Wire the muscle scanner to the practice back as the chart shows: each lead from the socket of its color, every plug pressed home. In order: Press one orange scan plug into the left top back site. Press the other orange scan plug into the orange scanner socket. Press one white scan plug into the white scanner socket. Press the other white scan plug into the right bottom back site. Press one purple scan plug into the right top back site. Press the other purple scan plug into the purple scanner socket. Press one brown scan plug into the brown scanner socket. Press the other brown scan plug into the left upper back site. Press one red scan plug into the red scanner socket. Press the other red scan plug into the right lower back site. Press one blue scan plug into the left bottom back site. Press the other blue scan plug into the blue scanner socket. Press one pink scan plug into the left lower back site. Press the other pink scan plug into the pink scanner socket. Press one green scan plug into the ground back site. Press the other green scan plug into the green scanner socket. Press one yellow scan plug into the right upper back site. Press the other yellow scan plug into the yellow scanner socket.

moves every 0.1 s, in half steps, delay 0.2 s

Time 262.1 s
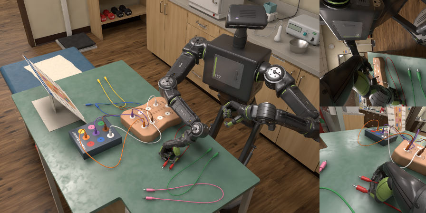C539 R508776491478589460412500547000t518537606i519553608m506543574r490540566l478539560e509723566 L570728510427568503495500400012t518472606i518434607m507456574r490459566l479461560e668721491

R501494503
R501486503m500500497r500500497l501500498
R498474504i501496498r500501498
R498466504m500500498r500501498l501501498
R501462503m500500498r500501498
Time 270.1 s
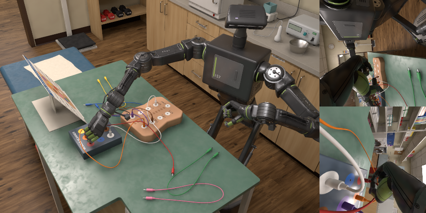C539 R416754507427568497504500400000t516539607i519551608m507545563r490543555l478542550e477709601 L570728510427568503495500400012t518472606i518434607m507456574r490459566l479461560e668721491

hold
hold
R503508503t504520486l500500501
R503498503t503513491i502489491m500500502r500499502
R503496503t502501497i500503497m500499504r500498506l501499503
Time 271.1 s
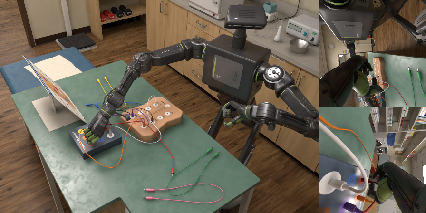C539 R417755507427568497504500400009t517530607i518564607m507544571r490541564l479539557e477709602 L569728510427568503495500400012t518472606i518434607m507456574r490459566l479461560e668721491

hold
Rt500501500i500499500
hold
R510486502t500502499i500498499l501500500
R527466503t500505498i501496498m500500498r500500499l501500498
R546440501500506496500t500502499i500498499m499500500r501500500l501500499
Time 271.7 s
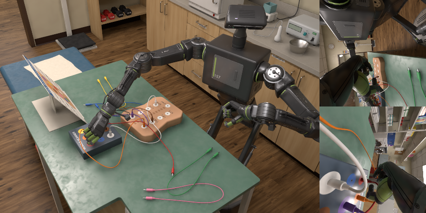C539 R417755507427568498504500400011t518528607i517566608m507543574r490540566l478539560e477709602 L569728510427568503495500400012t518472606i518434607m507456574r490459566l479461560e668721491

R561420497500518487500t500504499i500496499m500500498r500500498l500500498e501454492 Le500502500
R576424488498528479500t500498501i500502501m500500501r500500501l500500501e511450472
R594448477499536473500
R602472474497540468500
R600482473493542468500
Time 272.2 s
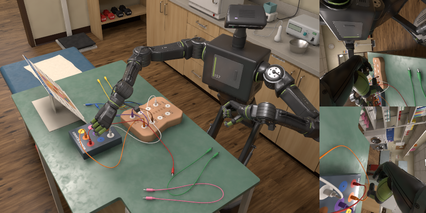C539 R430739506433574505492499400006t518532605i518562606m506543573r490540565l479539558e477700602 L569728510427568503495500400012t518472606i518434607m507456574r490459566l479461560e668721491

R594490477490544469500
R588492481487544470500
R583494481485544471500
R583498483484544473500e528498458
R581500482481544474500e526496468
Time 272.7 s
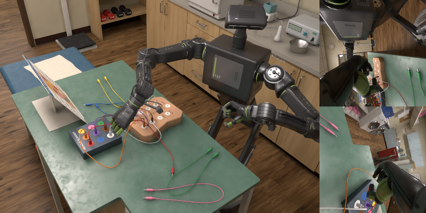C539 R458736499463591519453499412010t518530606i518565607m506543574r490540566l479539560e484696588 L570728510427568503495500400012t518472606i518434607m507456574r490459566l479461560e668722491

R579500481478542475500
R580502484477542478500
R580500484474544479500
R580506484473544481500
R583510483472544485500
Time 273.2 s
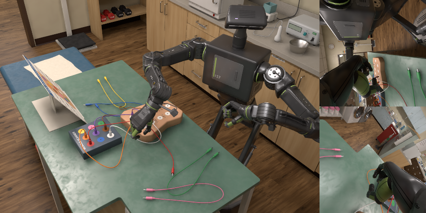C539 R481736493493599509421499438010t518530606i518565607m506543574r490540566l479539560e490697580 L570728510427568503495500400012t518472606i518434607m507456574r490459566l479461560e668722491

R585518482471544487500
R586526480470544489500e534524465
R581544482468542492500
R570566486469542497500
R555584490470540497500
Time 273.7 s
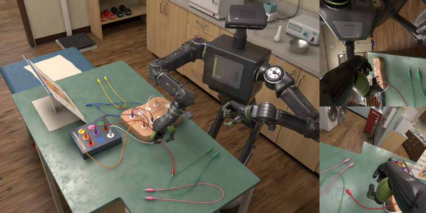C539 R505741486505598481403500476010t518530606i518565607m506543574r490540566l479539560e498703572 L570728510427568503495500400012t518472606i518434607m507456574r490459566l479461560e668722491

R536590494474534499500
R521580498482524501500
R510562502489512499500e520536494
R504538502496506500500
R498514504498502499500
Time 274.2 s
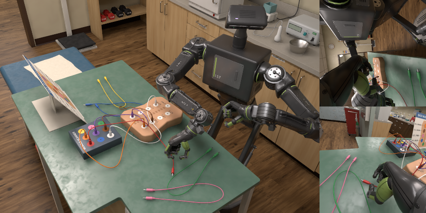C539 R518762481496590457400499509010t518529606i518565607m506543574r490540566l479539560e507719567 L570728510427568503495500400012t518472606i518434607m507456574r490459566l479461560e668722491

hold
hold
hold
hold
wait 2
R497496503
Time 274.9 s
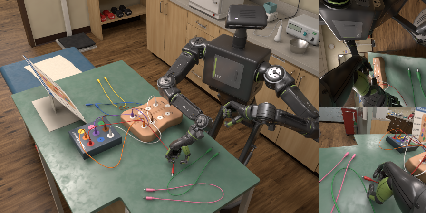C539 R519768481495589455401500511010t518529606i518565607m506543574r490540566l479539560e508722567 L570728510427568503495500400012t518472606i518434607m507456574r490459566l479461560e668721491

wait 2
R501498503
R498500504
R493512506500498500500
R486522507500496500500
R484524506
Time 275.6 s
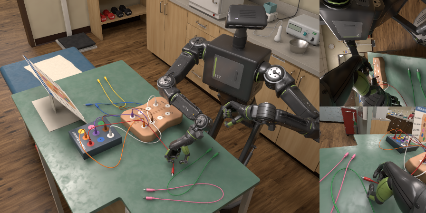C539 R518768481495589455401500511010t518529606i518565607m506543574r490540566l479539560e508722567 L570728510427568503495500400012t518472606i518434607m507456574r490460566l479461560e668721491

R484520506
R487518505
R492516503
R498512504
R501508503
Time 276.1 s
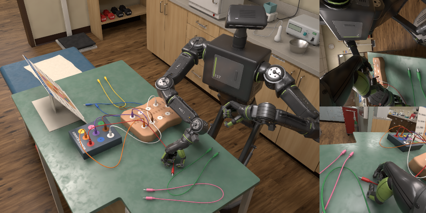C539 R514775482496589455400500509010t518529606i518565607m506543574r490540566l479539560e506725569 L570728510427568503495500400012t518472606i518434607m507456574r490459566l479461560e668721491

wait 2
Ri499500501
hold
Rt500504501i500496501
hold
Rt500504500i501496500
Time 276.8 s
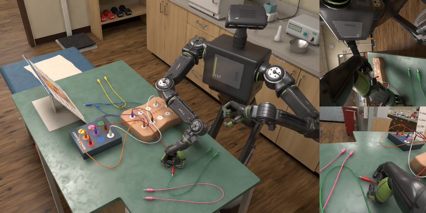C539 R514776482496589455400500509009t518530606i518565607m506543574r490540566l479539560e507726569 L570728510427568503495500400012t518472606i518434607m507456574r490459566l479461560e668721491

Ri500495500
Rt499502500i500495500
hold
Rt499502500i500496500
Rt499503500i500496500
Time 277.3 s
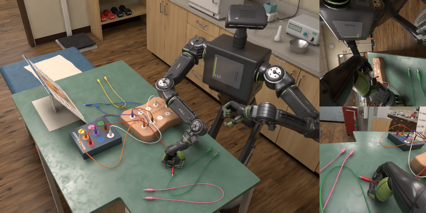C539 R514776482496589455400500509001t518534606i518558607m506543574r490540566l479539560e507726569 L570728510427568503495500400012t518472606i518434607m507456574r490459566l479461560e668721491

Ri500496500
Rt500503500i501496500
Rt500500499i500498499
Rt500506497i501494497m500500498r500500498l500500498
Ri501493496m500500497r500500497
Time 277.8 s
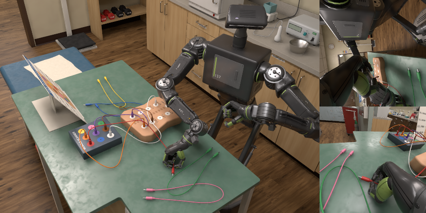C539 R514776482496589455400500509000t518537606i519554608m506543574r490540566l479539560e507726569 L570728510427568503495500400012t518472606i518434607m507456574r490459566l479461560e668721491

R500496504t500505498i501496498m500500497l501500497
R500488504i501496498m500500497r500500497
R499476502t500506497i501495497m500500497l501501498
R499466502t500507497i501494497m500500497r500500497l500500498e495478496
R501460503t500506497i501495497m500500497r500500497l500500498
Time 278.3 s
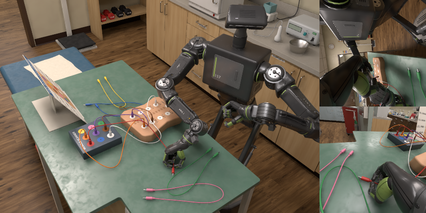C539 R514775482496589455400500509000t518537606i519553607m507543571r490540563l479539557e506726569 L570728510427568503495500400012t518472606i518434607m507456574r490459566l479461560e668721491

R500460504m500500497l500500498
R500474504i501494497m500500497r500501497l500501498
Rm500500497l500501498
R499498502
hold
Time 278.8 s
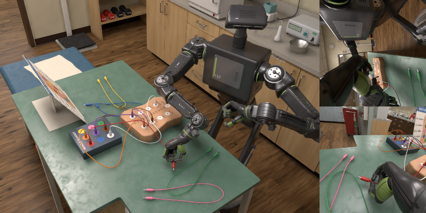C539 R514767482496589455400500509000t518537606i519552607m507544566r490540559l479540554e505721569 L570728510427568503495500400012t518472606i518434607m507456574r490459566l479461560e668721491

R499494502t501506497m500501499r500501499l500501499
R499470506502494501500
R498442510506486501500
R493426515511472501500r499501499l500501499e466452517
R491420520517458501500
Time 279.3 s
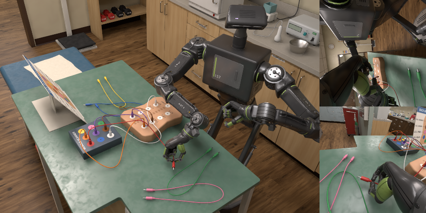C539 R514764482497589455400500507000t518537606i519552608m507544563r490541557l478541552e504720569 L570728510427568503495500400012t518472606i518434607m507456574r490459566l479461560e668722491

R488422525521452503500
R489432530521450503500
R487446538520450505500
R484460545520450509500e460466544
R482470549517450510500e461470546 Le500500500
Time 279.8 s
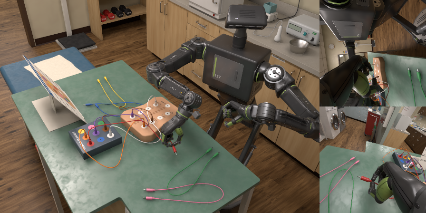C539 R512745488509596472405500470000t518537606i519552608m507545563r490542556l478542551e493707576 L570728510427568503495500400012t518472606i518434607m507456574r490459566l479461560e668721491

R481476551517450512500
R483482552516450514500
R484484550516450514500
R482488549515450516500
R482490549511450518500
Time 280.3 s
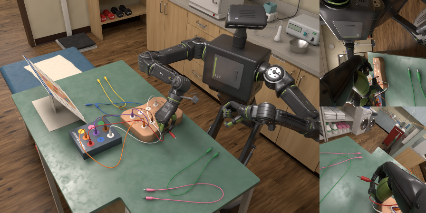C539 R507737502506600493429499429000t518537606i519552607m507545563r490542556l478542551e483700589 L570728510427568503495500400012t518472606i518434607m507456574r490459566l479461560e668721491

R484492550510450518500
R485492548507450519500e478492554
R485494548506452520500e479492556
R485496548504452520500e483496556
R485498548502450521500e483504561
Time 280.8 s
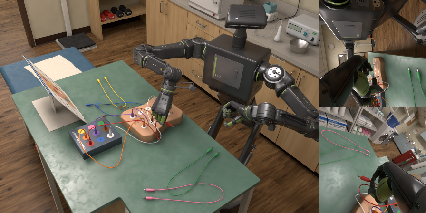C539 R502735515489599503470499405000t518537606i519552607m507545563r490542556l478542551e476698604 L570728510427568504495500400012t518472606i518434607m507456574r490459566l479461560e668721492

R484496550502450521500e485506561
R485494548497450521500e488504565
R484502550495450520500e491510573
R486500551494452519500e495512574
R486498551494452519500t501507497i501494497r500501500e498510576
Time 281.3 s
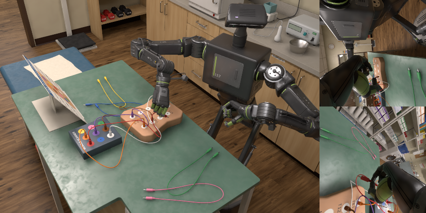C539 R497734527469595494517499401000t518537606i519552607m507545563r490542556l478542551e472698621 L570728510427568503495500400012t518472606i518434607m507456574r490459566l479461560e668720492

R483496552489450519500e505508581
R484502554488450517500e509514586
R484502554488450517500t501509495i502492495e515512584
R481500555486450516500t501510494i502491494
R480502559485450513500t501512494i502490494
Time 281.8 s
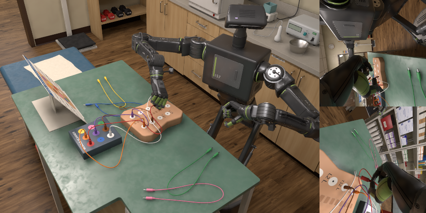C539 R492734540461587470560499420000t518537607i519552608m507545563r490543556l478542551e472701644 L569728510427568503495500400012t518472606i518434607m507456574r490459566l479461560e668721491

R481504562482450511500t501513493i502489493
R479506565480450511500t502514492i503488492
R476512566481452509500
R479526561481454507500
R484542550484458506500t502514492i503487492
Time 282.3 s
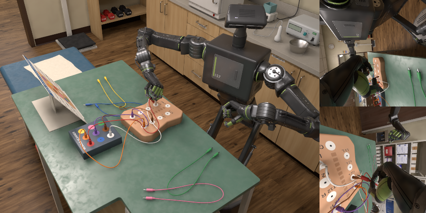C539 R487735556471575440590500456000t518538607i519552608m507545563r490543556l478542551e480704667 L569728510427568503495500400012t518472606i518434607m507456574r490459566l479461560e668721491

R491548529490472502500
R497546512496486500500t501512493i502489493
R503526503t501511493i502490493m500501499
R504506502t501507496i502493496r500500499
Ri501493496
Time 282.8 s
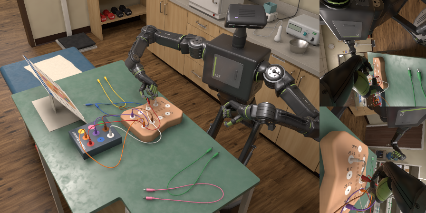C539 R484746566490566425599500486000t518538607i519551608m507545563r490543556l478542551e484705674 L569728510427568503495500400012t518472606i518434607m507456574r490459566l479461560e668721491

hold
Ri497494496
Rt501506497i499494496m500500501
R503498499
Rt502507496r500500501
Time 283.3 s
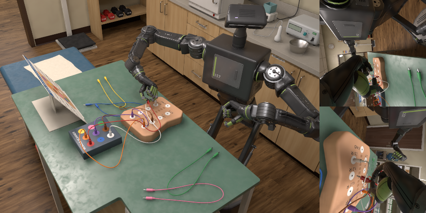C539 R484747566490566426599500486000t517538607i520552609m507546562r490543555l478542551e484705674 L569728510427568503495500400012t518472606i518434607m507456574r490459566l479461560e668721491

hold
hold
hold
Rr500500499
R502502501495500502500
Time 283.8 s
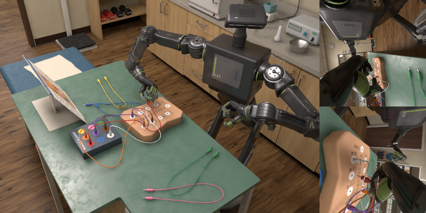C539 R484747566490566426599500486000t516538607i519552608m507545563r490543556l478542551e483705674 L569728510427568503495500400012t518472606i518434607m507456574r490459566l479461560e668721491

R501506503488500501500
R499510506484500501500
R499510508483500503500
R500510504488500503500
R503508499
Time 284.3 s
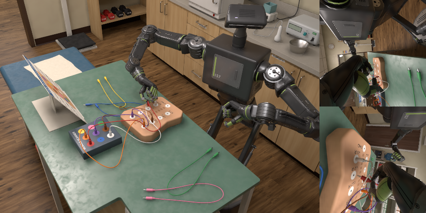C539 R484748566489559420599500486000t516538607i519552608m507545563r490543556l478542551e485705675 L569728510427568503495500400012t518472606i518434607m507456574r490459566l479461560e668721491

R502506496
R502506495
R503506497
R504506502
R501502507
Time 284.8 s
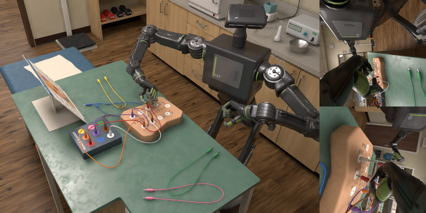C539 R484751565489556418599500486000t516538607i519552608m507545563r490543556l478542551e485705676 L569728510427568503495500400012t518472606i518434607m507456574r490459566l479461560e668721491

R501500512
R501500516t502508496i502492495
R501500516t502509495i502491494
R501502516t502511494i502490493
R501502516t503512493i503489492
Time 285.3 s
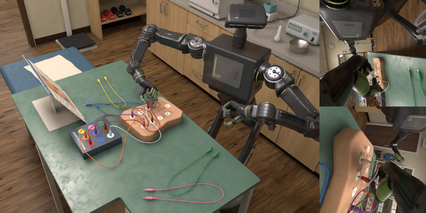C539 R484751567489556418599500486000t516538607i519552608m507545563r490543556l478542551e486705677 L569728510427568503495500400012t518472606i518434607m507456574r490459566l479461560e668721491

R500502513504500500500t503513492i503488491
R501502507512500497500t503515491i503487490
R501502503519502498500i503487491
R500502500521502498500
R502502501516500499500
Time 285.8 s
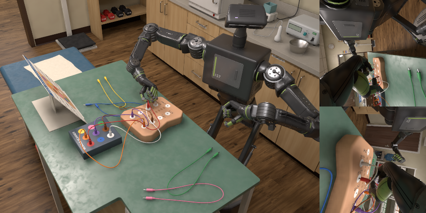C539 R484752570489560421599500486000t516538607i519552608m507546563r490543556l478542551e487704678 L569728510427568503495500400012t518472606i518434607m507456574r490459566l479461560e668721491

Rt503513493i503488492
R501500503503500499500t503514492i503487491
hold
Rt503514491
R502502501t504519487i504482486
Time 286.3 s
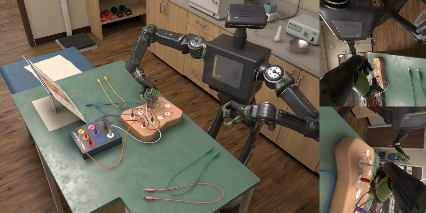C539 R484752570489568427599500485000t516539607i519552608m507546563r490543556l478542551e485705676 L569728510427568503495500400012t518472606i518434607m507456574r490459566l479461560e668721491

R502506501t504520486
R502510501i504481485
R501514503
R501516503
R501518503
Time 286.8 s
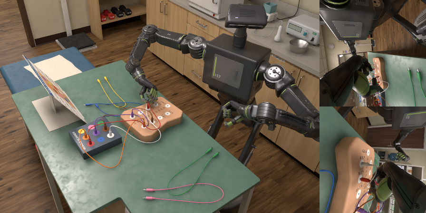C539 R484753570489567427599500485000t516539606i519552608m507546563r490543556l478542551e485705676 L570728510427568503495500400012t518472606i518434607m507456574r490459566l479461560e668721491

R501514503
R500512504
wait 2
R501504503t504518489i504484488m500499501r500500501l500499501
R504498502t502507495i501495494m500499504r500499504
R504496502t502495500i499509499m500497506r500498508l501497505
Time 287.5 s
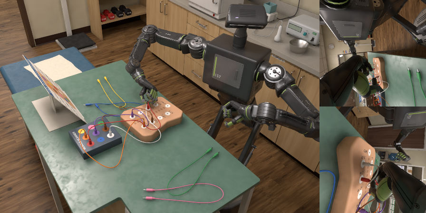C539 R484754570489567427599500485000t516539606i519552608m507545563r490543556l478542551e485705676 L570728510427568503495500400012t518472606i518434607m507456574r490459566l479461560e668721491

Rt501490501i498514500m500499505r500499505l501498508
Rt501488501i498515501m500500503
Ri499508501m500500502r500500502
Rt500497500i500502500m499500505
Ri500499500r500500502
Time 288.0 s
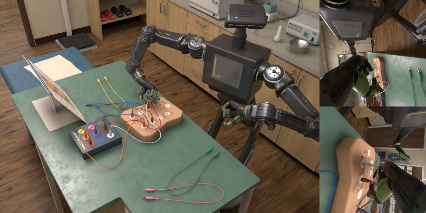C539 R484754570489568427599500486011t517529607i517566608m507543569r490541562l478539559e485705676 L569728510427568503495500400012t518472606i518434607m507456574r490459566l479461560e668721491

Rt500501500r500500502
R502496501
R501488498
R501478498r500499501
R501468498
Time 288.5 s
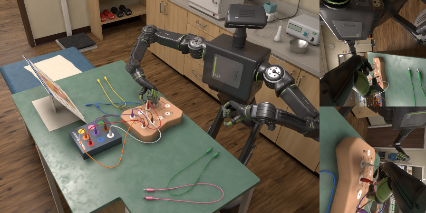C539 R484754570489568427599500486011t517528607i517566608m506543574r490541565l478539559e485705676 L569728510427568503495500400012t518472606i518434607m507456574r490459566l479461560e668721491

R502460501
R504454506
R504452511
R505470509
hold
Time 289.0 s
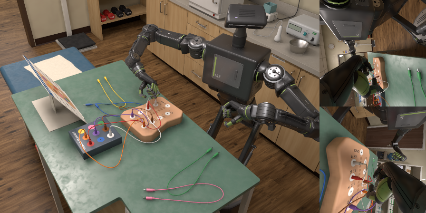C539 R484744570489568427599500485011t517528607i517566608m506543574r490540566l478539559e485704677 L569728510427568503495500400012t518472606i518434607m507456574r490459566l479461560e668721491

R502498501
hold
R499494502
R492478503500502500500t500503499i500497499m500500499r500500499
R482462505503510499500t500500499i500499500m500500501r500501500
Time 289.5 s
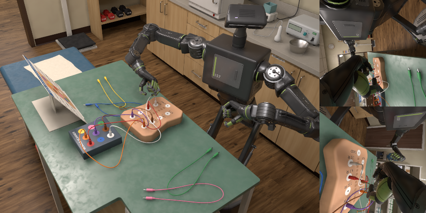C539 R484741571489568427599500485011t517528607i517566608m506543574r490540566l478539559e486703678 L569728510427568503495500400012t518472606i518434607m507456574r490459566l479461560e668721491

R465466508507526499500t500503499i500496499m500501500r500500499
R451480511512542497500t500499500i500499500m500501501r500500501
R449488512515550496500t500503499i500497499m500500499r500500499l500500499
R451492511514552493500t500499501i500501501m500500501r500500501l501500500
R456494509512554492500
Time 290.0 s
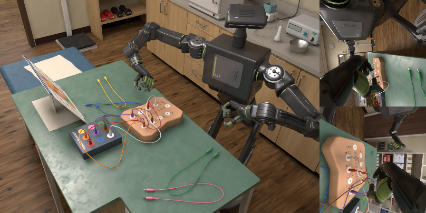C539 R475735573474573437593500462009t517530606i518564607m506544574r490540566l478539559e487702679 L569728510427568503495500400012t518472606i518434607m507456574r490459566l479461560e668721491

R458496510512554492500l500500501
R463496509511552490500t500499500
R463496509509552489500
R464498508510552487500r500500499
R465498508508552486500
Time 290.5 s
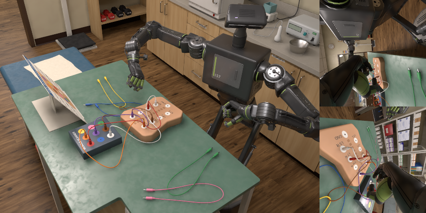C539 R461734576456582464563500422009t517529606i518565608m506543574r490540567l478539560e489701681 L569728510427568503495500400012t518472606i518434607m507456574r490459566l479461560e668721491

R465498508506554487500
R467496509504554486500
R468496507502552486500
R468498507502552486500
R470498508500552485500
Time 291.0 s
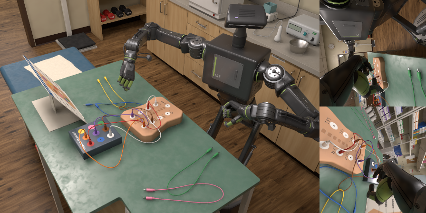C539 R451734580456590492517500402010t517529606i518565608m506543574r490540566l478539560e487702678 L569728510427568503495500400012t518472606i518434607m507456574r490459566l479461560e668721491

R470496508500552485500
R470498508498552486500
R471498506495552487500e489498482 Le498500499
R472498509495552487500
R472498509492552488500
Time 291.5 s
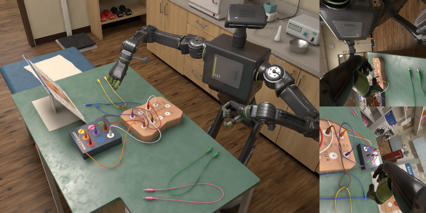C539 R442735582471595510468500405010t517529606i518565608m506543574r490540566l478539560e483704673 L569728510427568503495500400012t518472606i518434607m507456574r490459566l479461560e668721491

R472502509492552488500
R472500509492552490500
R472500509489552491500
R473500507489552491500
R472502509488552492500
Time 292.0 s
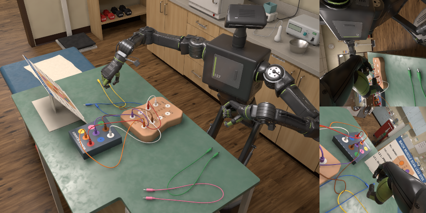C539 R434736585488599512426500432010t517529606i518565608m506543574r490540566l478539560e480704668 L569728510427568503495500400012t518472606i518434607m507456574r490459566l479461560e668721491

R472502509487552494500
R472502509487552494500
R473504507486552496500
R473506507486552498500
R473506507485552500500e491498481
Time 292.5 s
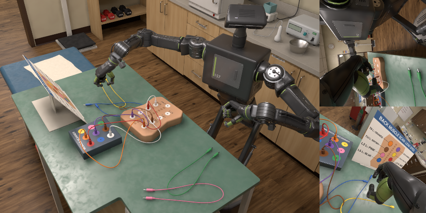C539 R426737587500600502403500476010t517529606i518565608m506543574r490540566l478539560e478705663 L569728510427568503495500400012t518472606i518434607m507456574r490459566l479461560e668721491

R474506508486552502500
R474508510486554502500
R473512507485552504500
R473514507486552507500
R475518506488552508500
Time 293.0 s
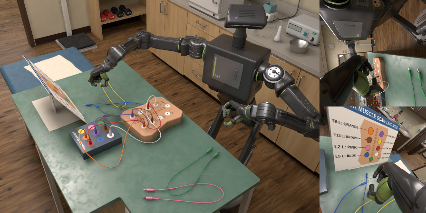C539 R418740588497599488404500527010t517529606i518565608m506543574r490540566l478539560e476706657 L569728510427568503495500400012t518472606i518434607m507456574r490459566l479461560e668721491

R477520507488552508500
R478524505489552510500
R482530505489552510500
R488534503491552511500
R489538504492552512500
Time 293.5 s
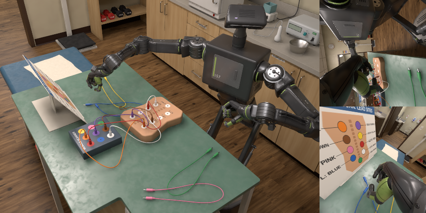C539 R410746589481596481428499570010t517529606i518565608m506543574r490540566l478539560e474709649 L569728510427568503495500400012t518472606i518434607m507456574r490459566l479461560e668721491

R490542502493552515500e497520454
R492546503493552515500e495518447
R493546501496548514500
R493546501497542512500
R495544502499530508500
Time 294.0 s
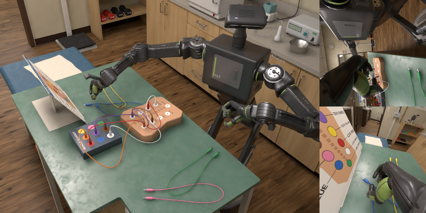C539 R406758590461592488470499595010t517529606i518565608m506543574r490540566l478539560e472715638 L569728510427568503495500400012t518472606i518434607m507456574r490459566l479461560e668721491

R499538502499518506500
R502522501
hold
hold
R502514510498500499500
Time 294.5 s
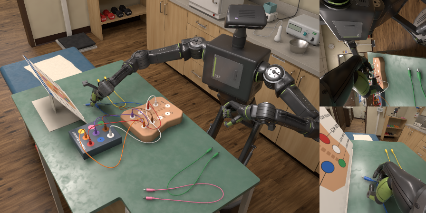C539 R405768591454589496490499599010t517529606i518565608m506543574r490540566l478539560e473721629 L569728510427568503495500400012t518472606i518434607m507456574r490459566l479461560e668721491

R503532517
R502532519
R501522518
R500518513
R501514507
